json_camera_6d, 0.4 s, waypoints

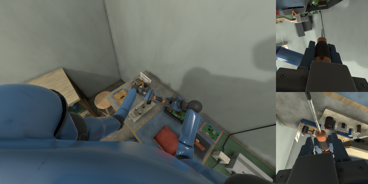R 229 81 738, -47 -2 88, -41 89 -20, 44. L 181 64 768, 91 40 -6, 41 -89 20, 33. Base. Camera 1622, 0 -56 -83
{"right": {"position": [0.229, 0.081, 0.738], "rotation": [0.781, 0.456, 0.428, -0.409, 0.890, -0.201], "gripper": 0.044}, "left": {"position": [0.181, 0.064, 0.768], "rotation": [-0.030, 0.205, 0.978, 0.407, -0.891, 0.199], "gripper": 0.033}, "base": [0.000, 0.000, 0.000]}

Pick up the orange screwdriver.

{"right": {"position": [0.286, 0.108, 0.705], "rotation": [0.854, 0.357, 0.379, -0.311, 0.934, -0.179], "gripper": 0.017}, "left": {"position": [0.211, 0.024, 0.748], "rotation": [0.023, 0.147, 0.989, 0.444, -0.888, 0.121], "gripper": 0.023}, "base": [0.000, 0.000, 0.000]}
